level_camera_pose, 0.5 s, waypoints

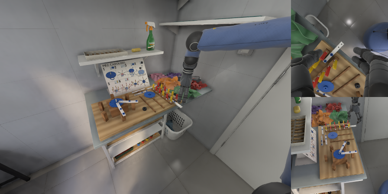R 260 405 575, 0 100 0, -33 0 -95, 92, tips 0 -63 177, 15 51 178, -15 51 178. Base. Head -10 35. Camera 516, 0 58 82, 100 0 0
R565601394500600500467500405092t500500500i500500500m500500500 B500500500 E500500

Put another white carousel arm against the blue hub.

R564612396501600500422500437053t500519493i500476482m500477482 E501500
